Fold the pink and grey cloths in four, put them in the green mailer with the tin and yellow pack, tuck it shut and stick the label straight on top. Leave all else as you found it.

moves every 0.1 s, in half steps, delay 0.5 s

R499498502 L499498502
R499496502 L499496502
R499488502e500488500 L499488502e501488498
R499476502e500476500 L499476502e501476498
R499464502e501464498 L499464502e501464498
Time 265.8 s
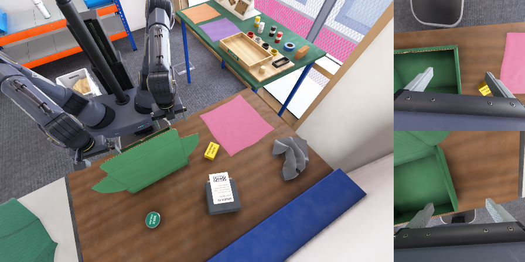C559 R402662314500600500406500466110e341584360 L467659354500600500594500534110e460583430

R499456502e500458500 L497454501e500458500
R497446501e499456502 L499446502e499456502
R497446501e499456502 L499446502e499458502
R499454502e500460500 L499454502e500458500
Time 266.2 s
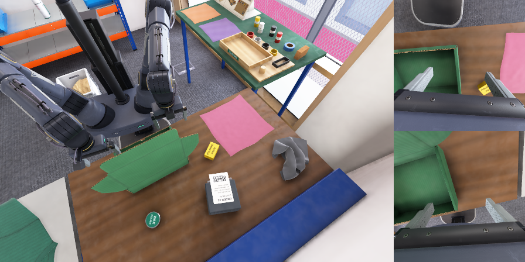C559 R402659314500600500406500466110e341582360 L467657354500600500594500534110e461580430

R499458502e501460498 L497458501e501458498
R499458502e501458498 L497458501e501458498
R499456502e500456500 L499456502e500456500
R499456502e500458500 L499456502e500456500
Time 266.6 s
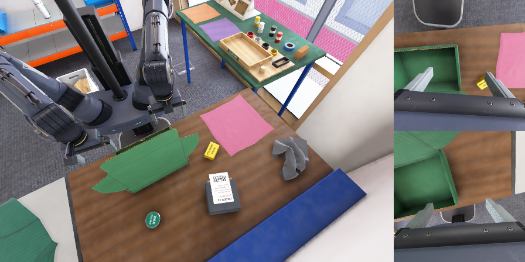C559 R402650314500600500406500466110e341575360 L467647354500600500594500534110e460574430

R499460502e501458498 L499458502e500458500
R497460501e500458500 L499460502e501458498
R497454501e500458500 L499456502e500458500
R499454502e500458500 L499454502e500458500
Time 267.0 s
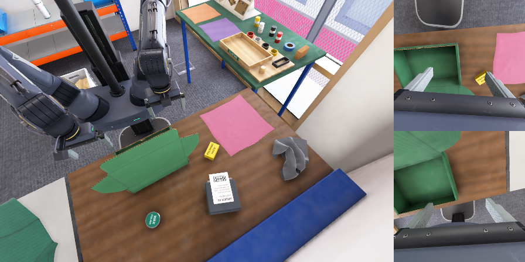C559 R402639314500600500406500466110e341563360 L467637354500600500594500534110e460562430

R498460503e500458500 L497458501e500458500
R498460503e501458498 L499460502e499458497
R499456502e500458500 L499458502e501458498
R499458502e501458498 L497458501e500458500
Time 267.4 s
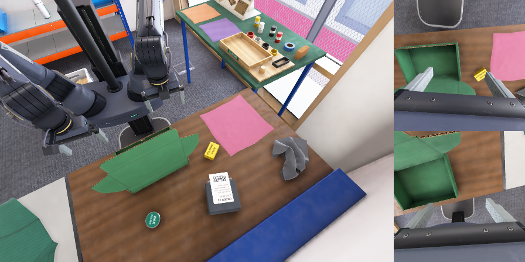C559 R402630314500600500406500466110e341554360 L467628354500600500594500534110e460553430

R499462502e501458498 L499460502e501458498
R497470501e502460497 L498468503e499458497
R497480501e501472498 L499480502e499470497
R499490502
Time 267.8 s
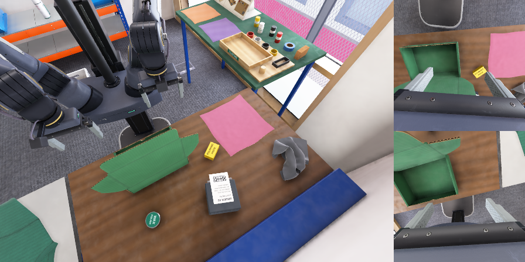C559 R402623314500600500406500466110e341548360 L467620354500600500594500534110e460547430

hold
hold
hold
hold
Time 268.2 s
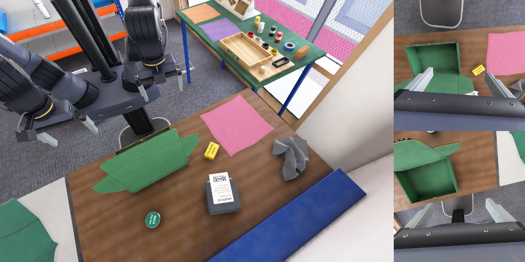C559 R402615314500600500406500466110e341537360 L467613354500600500594500534110e460536430

B501506502
B504514507
B507524511
L505500503 B509533515
B510542519
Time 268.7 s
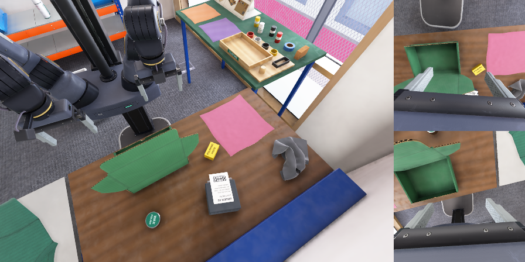C559 R402615314500600500406500466110e341538360 L467613354500600500594500534110e460536430

B512549522
B514557525
B515560527
B516565529
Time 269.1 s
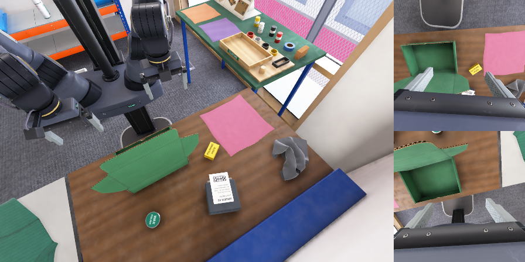C559 R409615315500600500407500464110e348538360 L473613356500600500593500536110e466536432

B516568531
B516569531
B516567530
B516564529
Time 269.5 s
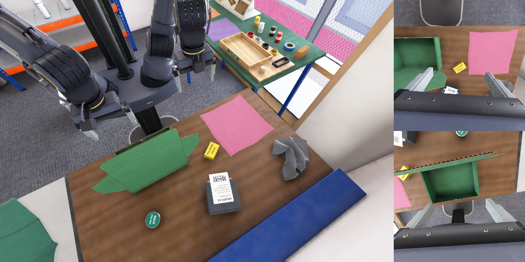C559 R437615320500600500409500458110e373537361 L498613365500600500591500542110e486536440

B515562528
R499500502 B513556525
B513552523
B511543520
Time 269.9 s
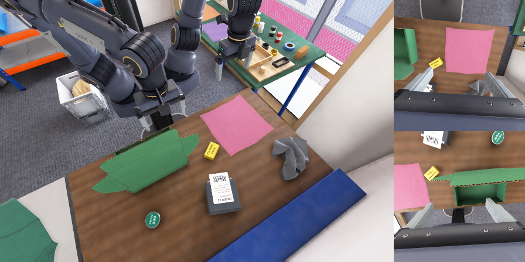C559 R480615331500600500414500449110e416537365 L537613382500600500586500551110e519536457

B509535516
B507526512
B504516508
B502507503
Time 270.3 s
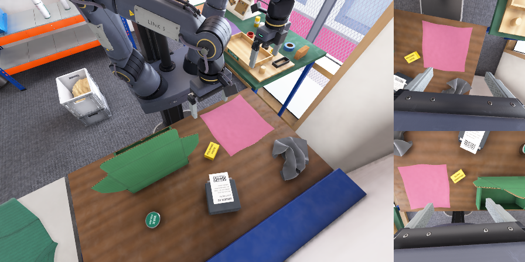C559 R513615343500600500418500443110e445537372 L565613398500600500582500557110e541536471

hold
hold
hold
hold
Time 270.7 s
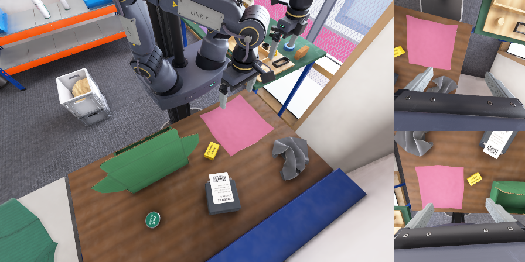C559 R530615350500600500421500439110e458537375 L580613407500600500579500561110e550536477

hold
hold
hold
R489538510500474500491 L490540494500530500491
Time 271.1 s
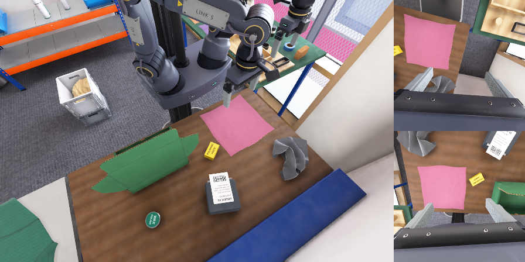C559 R531615350500600500421500439110e460537375 L581613407500600500579500561110e552536478

R481578516500450500481 L482582484500558500481
R477596519500440500500 L479598480500570500500
R477594519500438500477 L479598480498572499472
R478592521500440500500 L481596481498570499500
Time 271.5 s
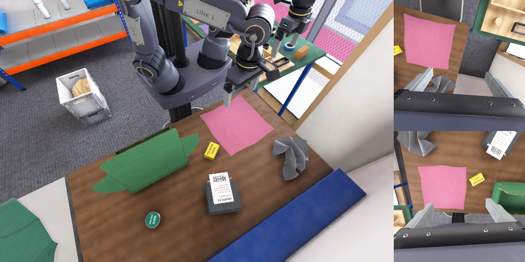C559 R532615350500600500421500439110e460537375 L581613408500600500579500561110e552536478

R478596521500438500490 L479600480500572500485
R479594520501440498500 L479596480500570500500
R478594521501440498491 L478598482498572499490
R477596523500438500500 L478600482498572499500
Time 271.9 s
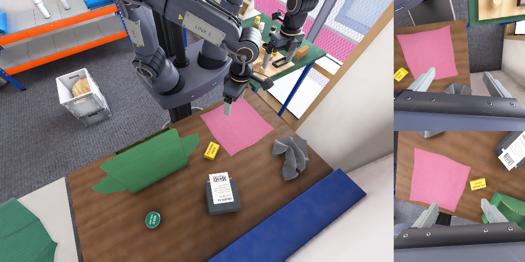C559 R528631353499600500447500415085e460538373 L578629404500600501597500525095e555537472

R479592520498438499491 L479596480498570499491
R479594520498440499500 L479596480500570500500
R480592518500444500496 L481594481500566500497
R482586515500456500500 L485588486498550499500
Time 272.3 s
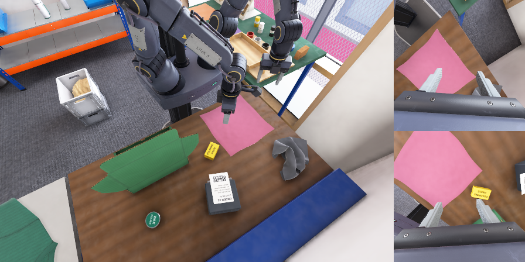C559 R523655358500600500496500400063e466543366 L573654399500600501594500465062e565542456

R487576511501472498500 L491580492498532499500
R493568508501486498500 L495570497500516500500
R496562502 L497562501500506500500
R500536500 L499536502
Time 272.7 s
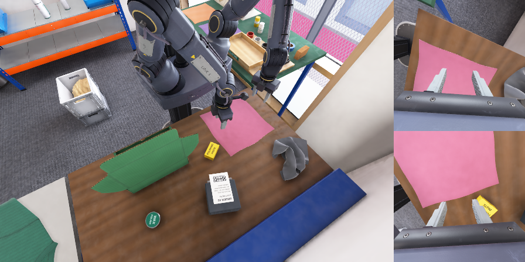C559 R519675362500600500539500408050e477551360 L569675395500600501564501423050e574552439

R499512502
R497500501
hold
R500498500
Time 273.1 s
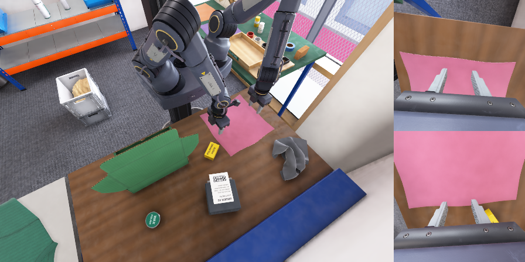C559 R517689363500600501552501414050e485558357 L568690394500600501552501414050e577560429

hold
R499498502
R499498502
hold
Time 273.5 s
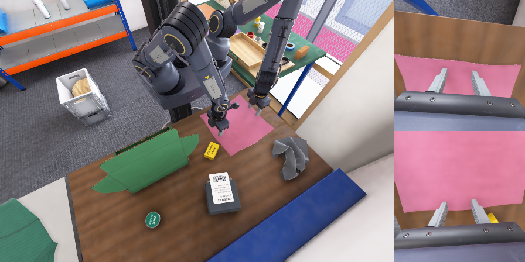C559 R517693363500600500551500414050e490561357 L568692394500600500551500414050e577562425

R499498502
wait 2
R497500501 L499500502
R496504500 L500504504
R496508500 L501506505
R497508498 L500508504
R498506499 L499506502
R497506501 L499506502
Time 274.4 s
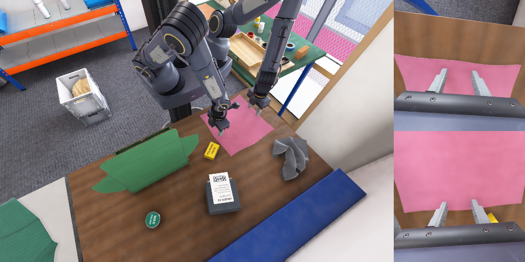C559 R518692363500600500551500414050e490561357 L568692394500600500552500414050e577562425

R499506502 L499506502
R499506502 L499506502
R497506501 L500504500
R497506501 L498504499
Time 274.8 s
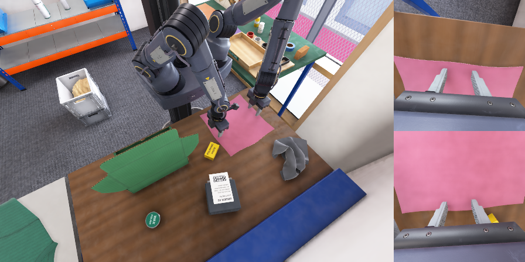C559 R517694363500600500551500414050e491561357 L569694394500600500551500414050e577563424

R499506502500498500500 L497506501
R499506502 L499506502
R499498502500500500500 L499498502
hold
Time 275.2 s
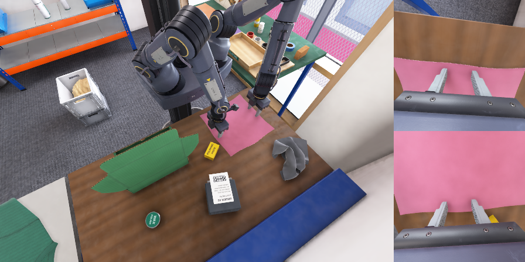C559 R517696363500600500551500414050e492563357 L569696394500600500552500414050e577564423

R499500502
hold
hold
hold
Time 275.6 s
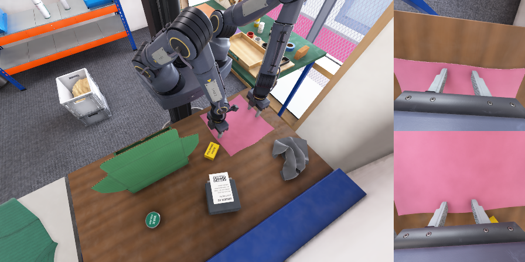C559 R517696363500600500552500414050e493563357 L569696394500600500552500414050e577565422

L499500502
R499502502498500499500 L499504502
R499506502 L499506502499498502500
hold
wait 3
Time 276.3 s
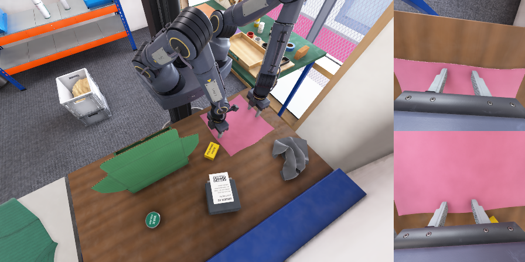C559 R517696363500600500552500414050e493563358 L569696394500600500552500414050e577565422

R499504502500500500490 L499506502500500500490
R499504502500500500490 L499506502500500500490
R499504502500500500490 L499506502500500500490
L499506502500500500490
R497504501500498500490 L498506503500500500490
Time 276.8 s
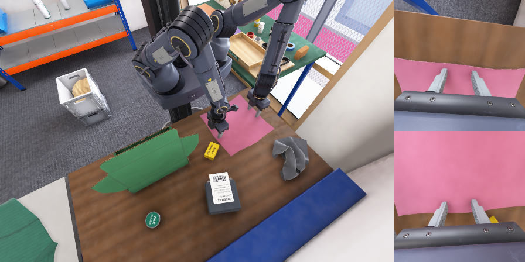C559 R517696363500600500552500414050e493563358 L569696394500600500552500415050e578565422

R497504501500498500490 L498506503500500500490
R499504502500500500490 L499506502500500500490
L499506502500500500490
R500504500500500500490 L499506502500498500490
R499504502500500500490 L499506502500500500490
